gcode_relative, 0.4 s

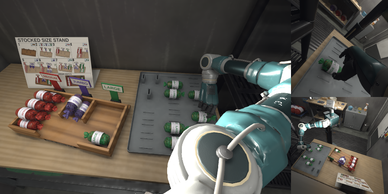R 94 -577 915, -1 0 -100, -51 86 0, 40, tips 15 9 124, 15 84 126, 6 44 74, -10 41 66, -21 39 60. Base. Head -55 48. Camera 95 -71 1470, 38 -54 -75, -82 -57 0

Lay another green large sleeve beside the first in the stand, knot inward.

G91 G1 X2.2 Y1.0 Z-21.3 A0.0 B0.0 C0.0 S40.0
